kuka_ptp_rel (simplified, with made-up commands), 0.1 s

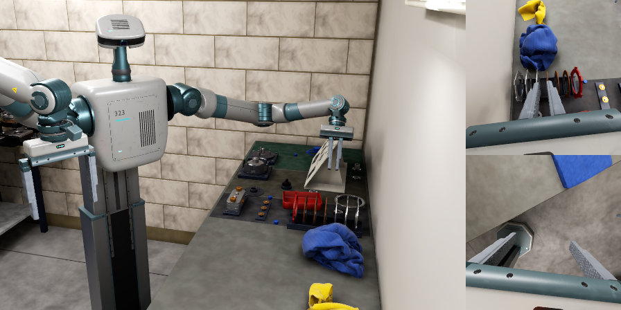R joints -19 131 20 120 123 -69 38, 466 -380 415, 0 0 -100, 0 -100 0, 128. L joints -6 71 26 80 100 -94 -63, 474 664 248, 32 -45 -83, -78 -62 4, 18. Torso joints 856. Base. Camera 1428 -695 880, -71 62 -34, 66 75 1

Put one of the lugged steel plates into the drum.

L: PTP_REL {A1 2.68, A2 -1.04, A3 -2.37, A4 -3.23, A5 1.12, A6 0.05, A7 -3.58}
